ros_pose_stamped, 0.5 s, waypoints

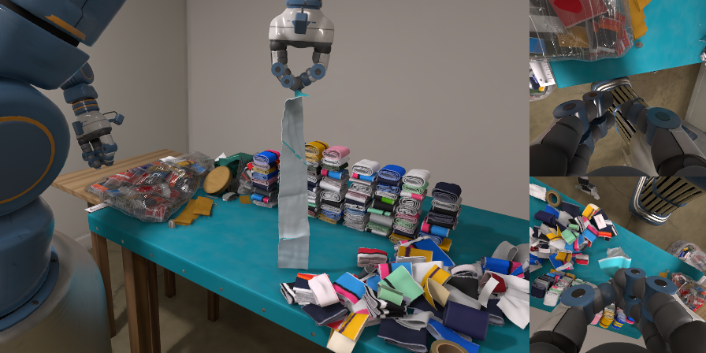R 511 -243 1170, 0 0 -100, -33 95 0, 0, tips 0 -5 110, 16 5 112, -17 7 114. L 499 266 935, -3 -42 -91, -8 -90 42, 8, tips 0 16 116, 15 -14 117, -15 -14 117. Camera -112 -516 1231, 83 44 -33, 48 -88 5
right_pose: {position: {x: 0.5109, y: -0.2434, z: 1.1701}, orientation: {x: -0.165, y: 0.986, z: 0.002, w: 0.001}}
right_gripper: {position: 0.0000}
right_thumb: {thumb_x: 0.0000, thumb_y: -0.0053, thumb_z: 0.1097}
right_index: {index_x: 0.0157, index_y: 0.0052, index_z: 0.1120}
right_middle: {middle_x: -0.0169, middle_y: 0.0074, middle_z: 0.1135}
left_pose: {position: {x: 0.4993, y: 0.2657, z: 0.9349}, orientation: {x: 0.976, y: -0.042, z: -0.007, w: 0.215}}
left_gripper: {position: 0.0075}
left_thumb: {thumb_x: 0.0000, thumb_y: 0.0158, thumb_z: 0.1160}
left_index: {index_x: 0.0152, index_y: -0.0143, index_z: 0.1169}
left_middle: {middle_x: -0.0152, middle_y: -0.0143, middle_z: 0.1169}

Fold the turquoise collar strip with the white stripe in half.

right_pose: {position: {x: 0.5073, y: -0.2460, z: 1.1866}, orientation: {x: -0.302, y: 0.953, z: -0.001, w: -0.002}}
right_thumb: {thumb_x: 0.0000, thumb_y: -0.0002, thumb_z: 0.1053}
right_index: {index_x: 0.0151, index_y: 0.0012, index_z: 0.1089}
right_middle: {middle_x: -0.0149, middle_y: 0.0003, middle_z: 0.1084}
left_pose: {position: {x: 0.4994, y: 0.2656, z: 0.9349}, orientation: {x: 0.976, y: -0.042, z: -0.007, w: 0.215}}
left_gripper: {position: 0.0081}
left_thumb: {thumb_x: 0.0000, thumb_y: 0.0161, thumb_z: 0.1161}
left_index: {index_x: 0.0152, index_y: -0.0147, index_z: 0.1171}
left_middle: {middle_x: -0.0152, middle_y: -0.0147, middle_z: 0.1171}
